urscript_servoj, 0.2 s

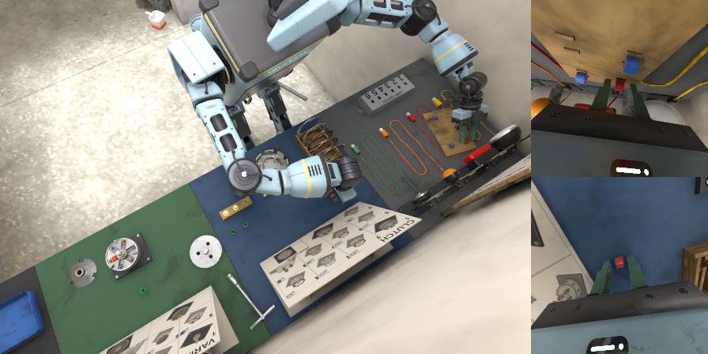R joints 105 16 -88 81 -102 87 -16, 542 -50 24, 0 -1 -100, -99 15 0, 29. L joints 96 63 -83 64 -74 36 -28, 664 513 27, 63 -21 -75, 31 95 0, 31. Torso joints 394. Base. Camera 686 -441 1053, -31 21 -93, 58 82 -1
servoj([1.8378, 0.2756, -1.5332, 1.4126, -1.7784, 1.5254, -0.2763]) # right
rq_move(189) # right
servoj([1.6837, 1.0915, -1.4457, 1.1188, -1.2998, 0.6300, -0.4969]) # left
rq_move(184) # left
set_torso([0.394])
set_base([0.000, 0.000, 0.0000])

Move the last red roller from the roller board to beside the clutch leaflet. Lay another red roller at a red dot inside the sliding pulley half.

servoj([1.8371, 0.2754, -1.5335, 1.4122, -1.7794, 1.5241, -0.2765]) # right
servoj([1.6807, 1.0901, -1.4436, 1.1151, -1.2953, 0.6297, -0.5055]) # left
